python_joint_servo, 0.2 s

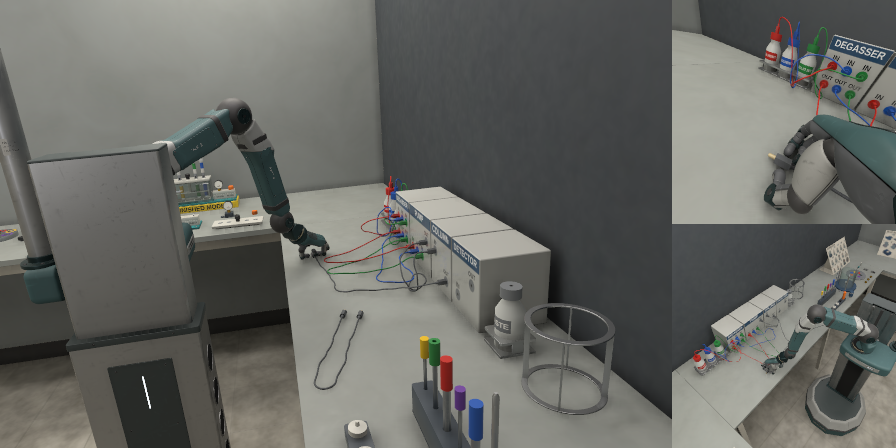R joints 52 60 106 -30 38, 448 -436 -4, 42 7 -91, 16 -99 0, 14, tips 18 26 106, 17 67 107, 6 44 74. Torso joints 690. Base. Camera -1070 -322 588, 95 -13 -30, -16 -98 -8
arm.servo_j([0.900, 1.040, 1.856, -0.516, 0.660])
arm.gripper.move(0.014)
arm.move_thumb(0.018, 0.026, 0.106)
arm.move_index(0.017, 0.067, 0.107)
arm.move_middle(0.006, 0.044, 0.074)
torso.move(0.690)
base.move(0.000, 0.000, 0.000)

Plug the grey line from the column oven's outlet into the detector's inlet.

arm.servo_j([0.900, 1.046, 1.853, -0.518, 0.660])
arm.gripper.move(0.007)
arm.move_thumb(0.018, 0.032, 0.106)
arm.move_index(0.017, 0.062, 0.107)
arm.move_middle(0.006, 0.044, 0.075)
